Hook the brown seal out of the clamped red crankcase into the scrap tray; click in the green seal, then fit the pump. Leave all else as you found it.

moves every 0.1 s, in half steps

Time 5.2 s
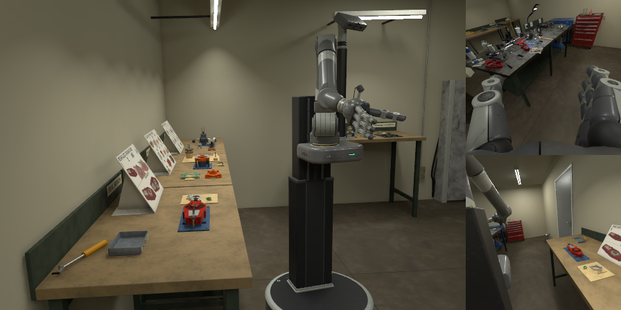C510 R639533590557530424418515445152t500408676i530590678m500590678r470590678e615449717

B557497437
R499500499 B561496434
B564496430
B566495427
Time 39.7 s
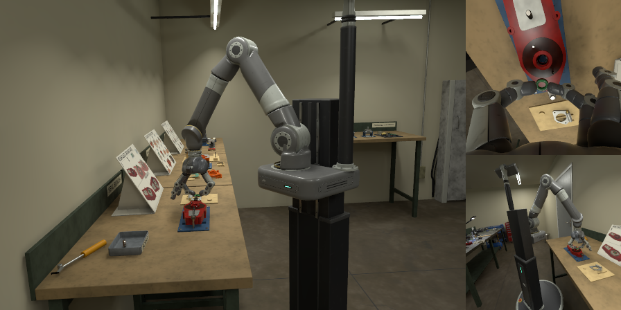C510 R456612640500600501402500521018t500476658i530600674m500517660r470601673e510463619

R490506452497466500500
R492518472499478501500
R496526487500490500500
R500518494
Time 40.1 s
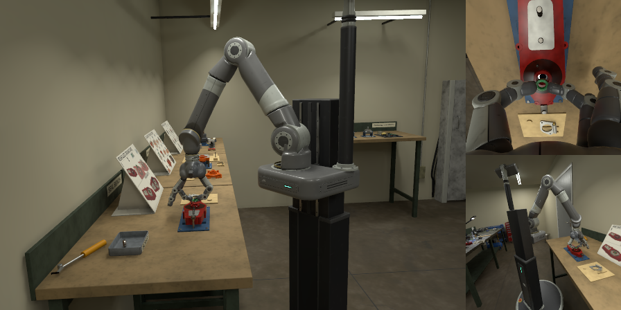C510 R455615633500600500400500503018t500476658i530600674m500517660r470601673e507464618

hold
hold
R500500500
hold
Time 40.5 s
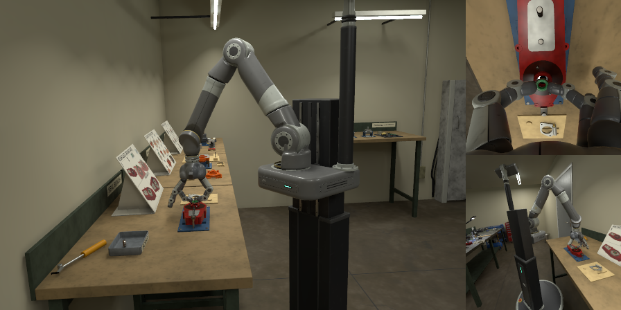C510 R455616633500600500400500502018t500476658i530600674m500517660r470601673e507464618

hold
hold
R500504500
R497510500
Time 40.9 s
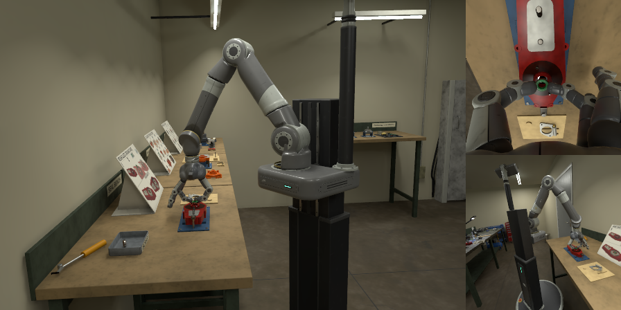C510 R455616633500600500400500502018t500476658i530600674m500517660r470601673e506465618

R497512500
R500510500
hold
hold
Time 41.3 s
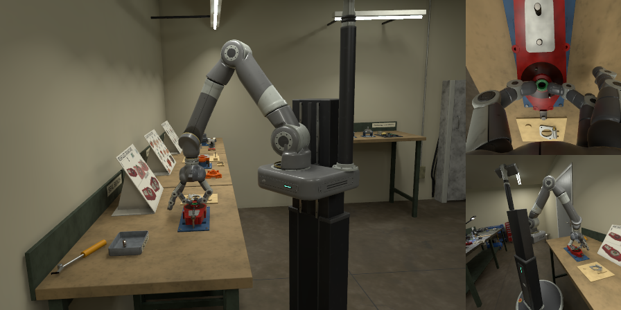C510 R454619633500600500400500502018t500476658i530600674m500517660r470601673e505466619

R500500500
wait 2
Rt500502499r500499500
Rt500501500m500499500
Rt500499500m500501500r500501500
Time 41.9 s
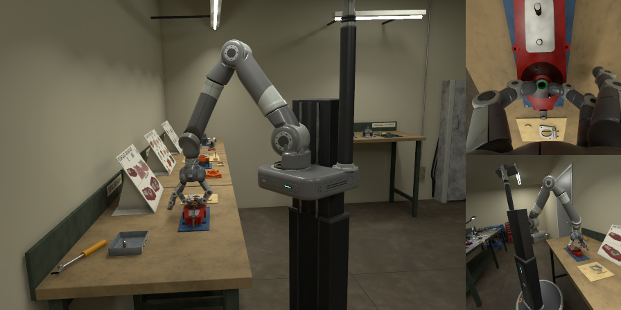C510 R454619633500600500400500502018t500476658i530600674m500517660r470600673e505466619

Rt500498500m500502500r500501500
Rt500496500m500504500
Rt500496500i500510494m500508500r500509494
Rt500498500i500515491r500516490
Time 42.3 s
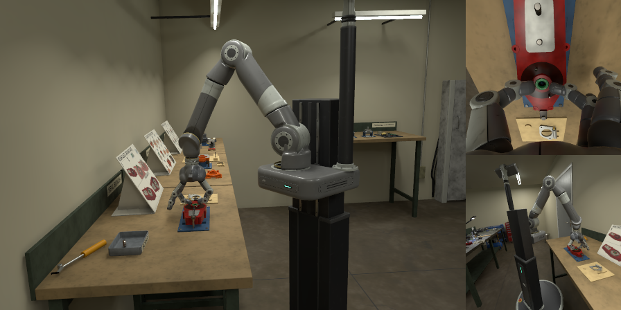C510 R454619633500600500400500502026t500473658i530604671m500522660r470605671e505466619

Ri500515491r500516489
Ri500512492r500514490
Ri500510493r500509493
Ri500509493r500506495
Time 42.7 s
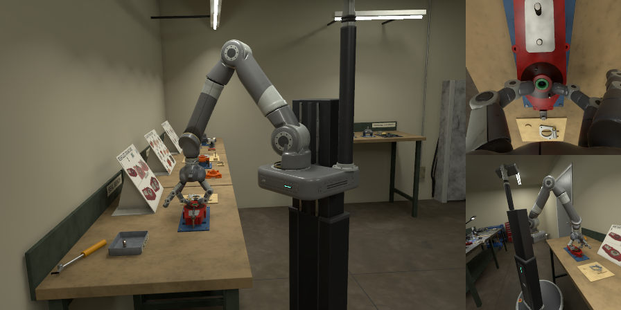C510 R454619633500600500400500502030t500473658i530620661m500525660r470623659e505466619

hold
Rr500501499
Rr500503497
Ri500501499
R500498500t500496500m500504500
R497486500t500489503m500512505
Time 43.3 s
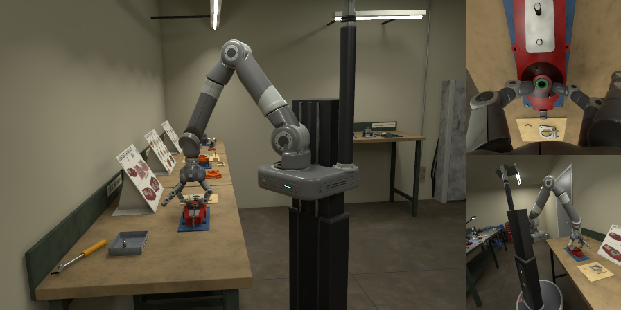C510 R454619633500600500400500502030t500472658i530624657m500526660r470622659e505466619

R492474500t500486509m500516511
R483476500t500486511m500513511r500504496
R473486501
R467492501m500502502
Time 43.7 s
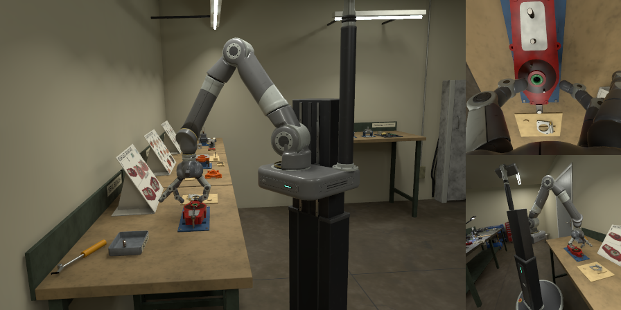C510 R451614633500600500400500502061t500457668i530624657m500542672r470622659e506465618

R465494501t500498502
R469498499t500496502
R475502499t500499500
R484510501t500501499
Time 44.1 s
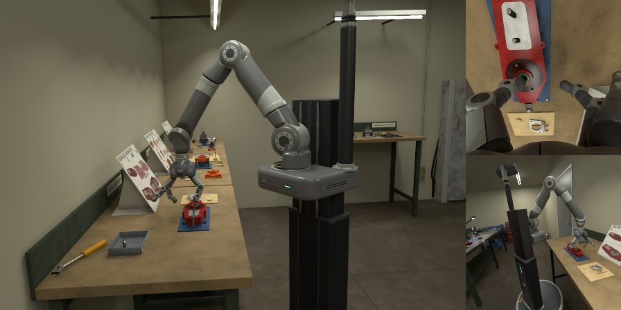C510 R444614633501600500400501502066t500453671i530624657m500542672r470622659e503467618

R496516501
R500514500
R500512500
R501514499
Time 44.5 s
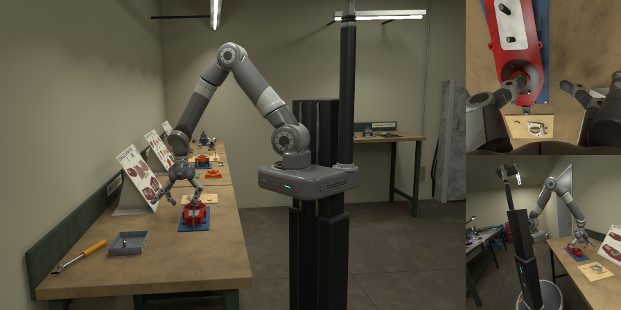C510 R443616633501600500400501502064t500455670i530624657m500542672r470622659e500469619

R501514499
R501518499
R499522499t500498501
R499526499
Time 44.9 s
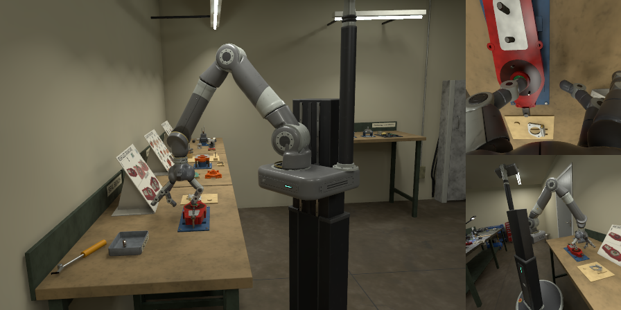C510 R443618633502600500400502502062t500457668i530624657m500542672r470622659e499470619

R500528497
Rt500498503
hold
Rt500497504
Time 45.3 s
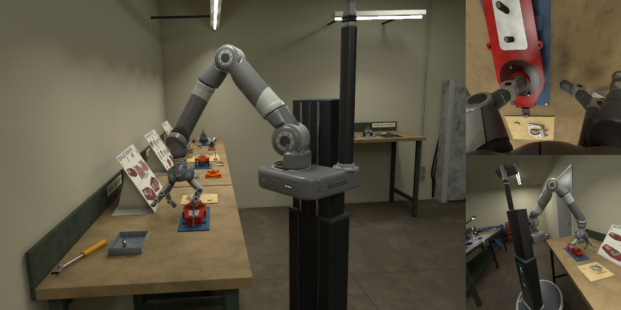C510 R443618633504600500400504502063t500456668i530624657m500542672r470622659e498470619

R501522499
R501502499t500497504
R501478499t500497504
R503456497500500508500
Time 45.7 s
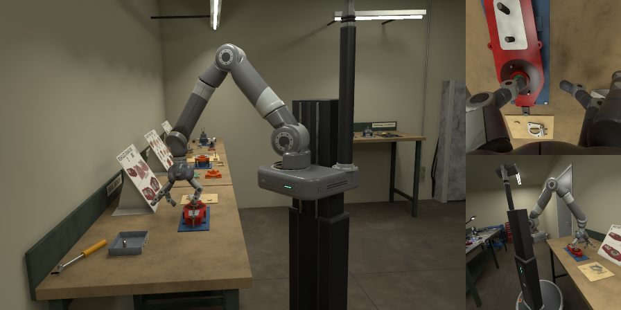C510 R443616633503600500400503502065t500454671i530624657m500542672r470622659e500469618

R503446497t500500501
R500466500t500502499
Rt500502498
hold
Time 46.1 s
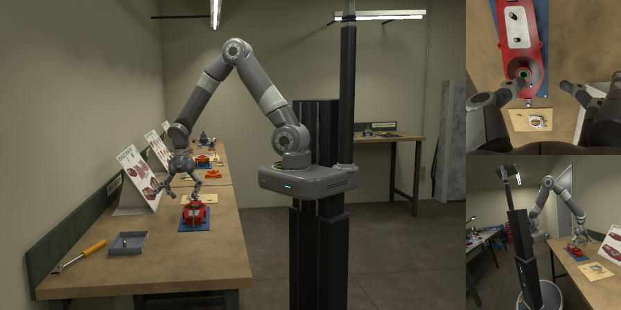C510 R443609633500600500400500502064t500455671i530624657m500542672r470622659e505465616

R500500500
hold
hold
hold
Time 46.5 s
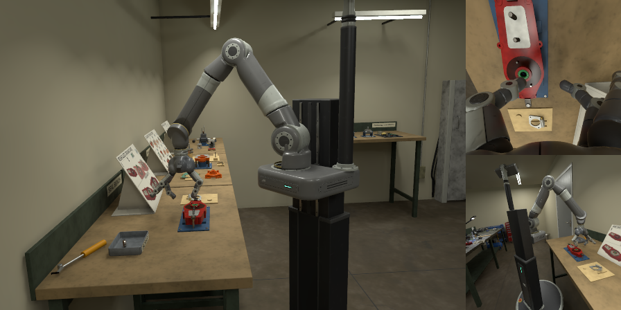C510 R443609633500600500400500502064t500455670i530624657m500542672r470622659e505465616

R500496506501510501500t500505494m500492488r500503498
R498492513501520501500t500512488m500488488
R494488520503530503500m500489490
R492484527506540503500t500508492m500491497e504496493
